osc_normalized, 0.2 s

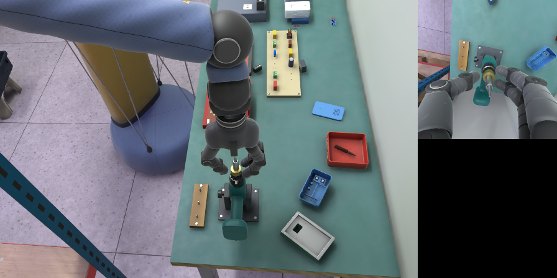R 849 -439 980, -1 0 -100, 79 61 -1, 30, tips 0 -27 176, 15 26 178, -15 26 178. Base. Camera 1122 -799 1712, -41 43 -80, 81 57 -10

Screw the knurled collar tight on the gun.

[0.007, -0.004, 0.000, 0.016, 0.003, 0.590, 0.61, 0.000, 0.000, 0.000, 0.000, 0.000, 0.000, 0.000, 0.000, 0.000, 0.000, 0.000, 0.000]
